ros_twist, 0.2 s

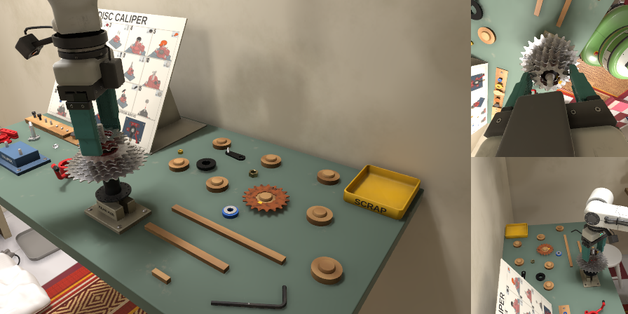R 581 206 149, 0 0 -100, -74 -67 0, 70. Base. Camera 363 -317 395, 60 63 -48, 71 -70 -2

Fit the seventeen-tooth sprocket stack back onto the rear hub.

twist: {linear: {x: 0.000, y: 0.000, z: -0.008}, angular: {x: 0.00, y: 0.00, z: 0.04}}
gripper: {position: 0.060}
cmd_vel: {linear: {x: 0.000, y: 0.000}, angular: {z: 0.00}}
